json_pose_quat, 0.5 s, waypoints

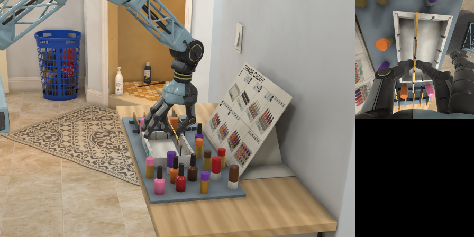R 695 -104 90, -9 5 -99, -98 14 10, 0, tips 0 -13 175, 30 95 176, 0 9 177, -30 95 176. Camera 105 -1649 738, 34 88 -34, 94 -35 4
{"arm": {"position": [0.695, -0.104, 0.090], "rotation": [0.020, 0.653, -0.755, -0.049], "gripper": 0.000, "thumb": [0.000, -0.013, 0.175], "index": [0.030, 0.095, 0.176], "middle": [0.000, 0.009, 0.177], "ring": [-0.030, 0.095, 0.176]}}

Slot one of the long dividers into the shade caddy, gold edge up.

{"arm": {"position": [0.695, -0.105, 0.079], "rotation": [0.027, 0.653, -0.756, -0.043], "thumb": [0.000, -0.004, 0.172], "middle": [0.000, -0.005, 0.170], "ring": [-0.030, 0.094, 0.177]}}
